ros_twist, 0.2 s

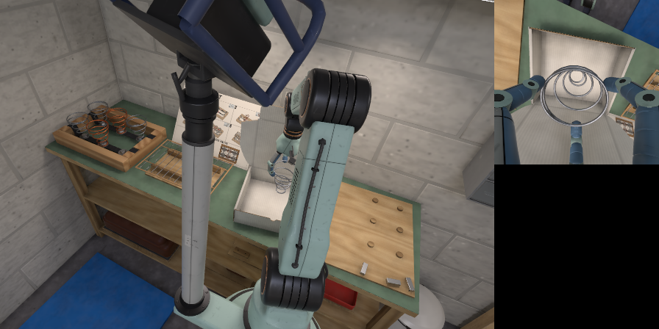R 395 139 1034, 0 -1 -100, 17 99 -1, 87, tips 0 -56 147, 43 24 146, -43 24 146. Base. Camera -353 4 1715, 69 26 -67, 41 -91 7

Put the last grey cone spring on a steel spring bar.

twist: {linear: {x: -0.028, y: 0.231, z: -0.035}, angular: {x: -0.01, y: 0.01, z: 0.20}}
gripper: {position: 0.072}
thumb: {thumb_x: 0.000, thumb_y: 0.000, thumb_z: 0.000}
index: {index_x: 0.000, index_y: 0.000, index_z: 0.000}
middle: {middle_x: 0.000, middle_y: 0.000, middle_z: 0.000}
cmd_vel: {linear: {x: 0.000, y: 0.000}, angular: {z: 0.00}}
